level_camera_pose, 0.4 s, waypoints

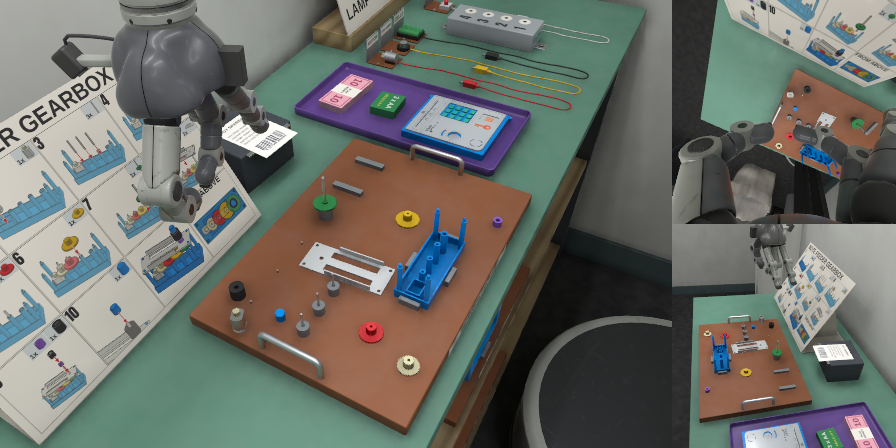R -154 383 442, -2 99 -10, 16 10 98, 22, tips 0 -24 158, 30 125 157, 0 21 160, -30 125 157. Camera 624, -3 70 71, 100 5 0
R461596361498599490516510598022t500500500i500500500m500500500r500500500

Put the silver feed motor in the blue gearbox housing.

R461621361498599490516510598022
